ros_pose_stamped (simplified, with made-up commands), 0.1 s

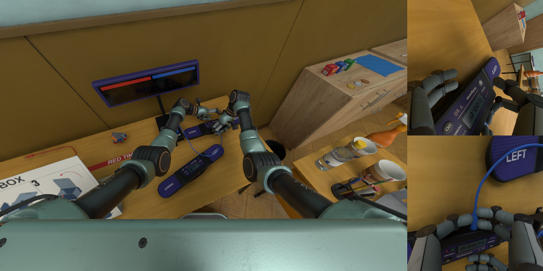R 578 -86 23, -15 33 -93, -45 82 36, 5, tips 0 -12 129, 12 10 129, -12 10 130. L 691 -67 48, 31 -75 -59, -26 -66 70, 59, tips 0 39 137, 12 -38 138, -12 -38 138. Base. Head 0 55. Camera 127 -1 650, 57 0 -82, 0 -100 0
right_pose: {position: {x: 0.5776, y: -0.0858, z: 0.0233}, orientation: {x: 0.241, y: -0.953, z: -0.181, w: 0.033}}
right_gripper: {position: 0.0049}
right_thumb: {thumb_x: 0.0000, thumb_y: -0.0123, thumb_z: 0.1289}
right_index: {index_x: 0.0115, index_y: 0.0097, index_z: 0.1293}
right_middle: {middle_x: -0.0115, middle_y: 0.0097, middle_z: 0.1304}
left_pose: {position: {x: 0.6906, y: -0.0670, z: 0.0480}, orientation: {x: 0.889, y: -0.056, z: 0.202, w: 0.407}}
left_gripper: {position: 0.0595}
left_thumb: {thumb_x: 0.0000, thumb_y: 0.0390, thumb_z: 0.1368}
left_index: {index_x: 0.0115, index_y: -0.0376, index_z: 0.1383}
left_middle: {middle_x: -0.0115, middle_y: -0.0375, middle_z: 0.1382}
base: {forward: 0.0000, left: 0.0000, turn_left: 0.000}
head: {pan: -0.002, tilt: 0.961}

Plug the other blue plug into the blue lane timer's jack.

right_pose: {position: {x: 0.5774, y: -0.0857, z: 0.0237}, orientation: {x: 0.242, y: -0.953, z: -0.181, w: 0.032}}
right_gripper: {position: 0.0232}
right_thumb: {thumb_x: 0.0000, thumb_y: -0.0213, thumb_z: 0.1299}
right_index: {index_x: 0.0115, index_y: 0.0207, index_z: 0.1303}
right_middle: {middle_x: -0.0115, middle_y: 0.0207, middle_z: 0.1304}
left_pose: {position: {x: 0.6905, y: -0.0670, z: 0.0480}, orientation: {x: 0.889, y: -0.056, z: 0.202, w: 0.407}}
left_gripper: {position: 0.0592}
left_thumb: {thumb_x: 0.0000, thumb_y: 0.0389, thumb_z: 0.1376}
left_index: {index_x: 0.0115, index_y: -0.0379, index_z: 0.1386}
left_middle: {middle_x: -0.0115, middle_y: -0.0379, middle_z: 0.1382}
base: {forward: 0.0000, left: 0.0001, turn_left: 0.000}
